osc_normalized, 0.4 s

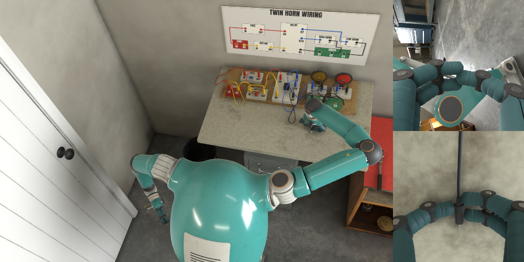R 520 -310 863, 24 -6 -97, -18 -98 2, 8, tips 0 -13 129, 12 11 130, -12 13 129. L 23 370 455, -68 -63 -38, 24 29 -92, 0, tips 0 6 129, 12 -3 130, -12 -3 130. Base. Camera -509 -291 2340, 50 29 -82, 29 -94 -16

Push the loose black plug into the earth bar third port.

[-0.005, -0.001, 0.049, 0.068, 0.280, 0.003, 1.00, 0.000, 0.000, 0.000, 0.000, 0.000, 0.000, 0.000, -0.011, -0.006, 0.000, 0.000, 0.000, 0.000, 0.000, 0.000, 1.00, 0.000, 0.000, 0.000, 0.000, 0.000, 0.000, 0.000, 0.000, 0.000, 0.000, 0.000, 0.000]
